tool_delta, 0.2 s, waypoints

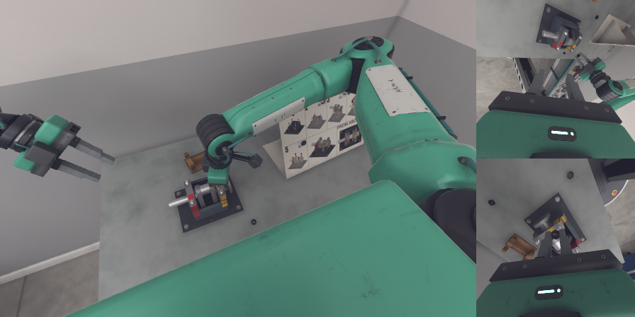R -44 516 284, 0 100 1, -6 1 -100, 16. L -309 369 240, 62 78 -4, 68 -52 52, 44. Base. Head -22 54. Camera 682, 0 81 59, 100 0 0

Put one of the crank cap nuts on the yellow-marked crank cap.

R494507510500499490484 L500501500 B500500500 E500500
